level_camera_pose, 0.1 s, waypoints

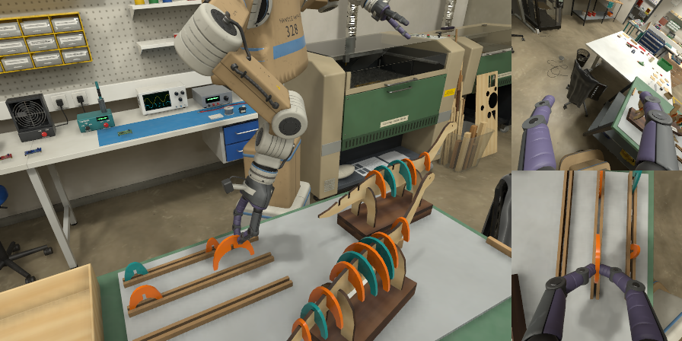R -66 506 604, -37 91 -18, -44 0 90, 0, tips 0 -8 145, 0 8 146. L 529 181 1306, 61 52 -60, -42 -43 -80, 126, tips 0 75 146, 0 -74 147. Base. Camera 619, -3 49 87, 100 6 0
R483627401463591482456500590000t500500500i500500500 L632545577561552440458457420126t500500500i500500500 B500500500

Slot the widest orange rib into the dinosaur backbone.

R492620405467592480448500585000t500521487i500467478
